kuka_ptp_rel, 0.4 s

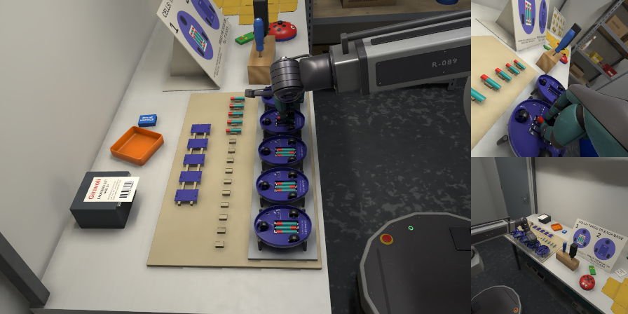R joints -1 80 31 -39 -85 99, 562 -112 57, 0 -3 -100, -5 -100 3, 0, tips 15 36 122, 16 60 122, 7 33 74, -8 29 68, -17 31 60. Torso joints 689. Base. Camera 546 790 778, 13 -71 -69, -99 -8 -10

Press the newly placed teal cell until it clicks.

PTP_REL {A1 1.16, A2 2.46, A3 0.0, A4 7.13, A5 -2.21, A6 -0.24}
GRIP(9.6)
SET_thumb({thumb_x -0.1, thumb_y -8.6, thumb_z 0.6})
SET_index({index_x -1.0, index_y 7.2, index_z 1.2})
SET_middle({middle_x 0.0, middle_y 2.4, middle_z 8.5})
SET_ring({ring_x -1.1, ring_y 1.0, ring_z 8.0})
SET_little({little_x -0.8, little_y -0.1, little_z 6.0})
